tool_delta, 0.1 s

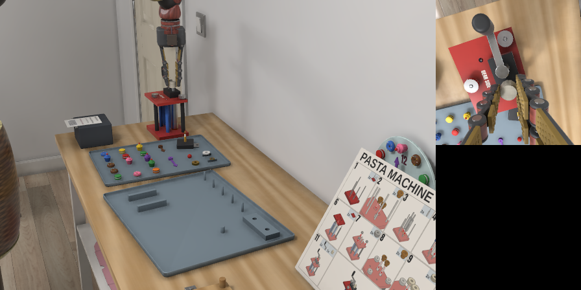R -162 550 1986, -1 100 0, 99 1 16, 22. Base. Camera 745, 0 37 93, 100 1 0

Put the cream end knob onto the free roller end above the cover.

R500500505500500500496 B500500500
